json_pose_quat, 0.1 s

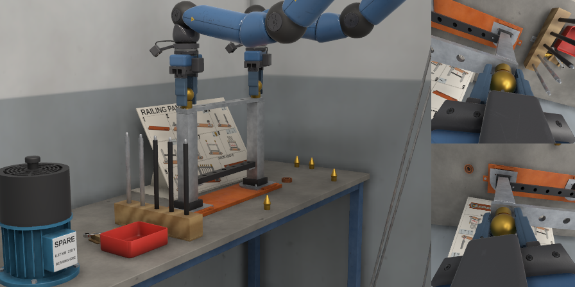R 668 -162 312, 0 0 -100, -32 95 0, 39. L 662 177 311, 1 0 -100, -16 99 0, 39. Base. Camera -434 1479 483, 60 -78 -17, -79 -61 -1
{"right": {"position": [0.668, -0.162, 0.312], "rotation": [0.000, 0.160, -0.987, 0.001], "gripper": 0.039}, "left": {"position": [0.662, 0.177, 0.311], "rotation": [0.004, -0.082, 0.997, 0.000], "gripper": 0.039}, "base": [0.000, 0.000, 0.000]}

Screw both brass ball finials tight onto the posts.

{"right": {"position": [0.667, -0.162, 0.312], "rotation": [0.001, 0.152, -0.988, 0.001], "gripper": 0.056}, "left": {"position": [0.661, 0.178, 0.312], "rotation": [0.004, -0.075, 0.997, 0.000], "gripper": 0.056}}
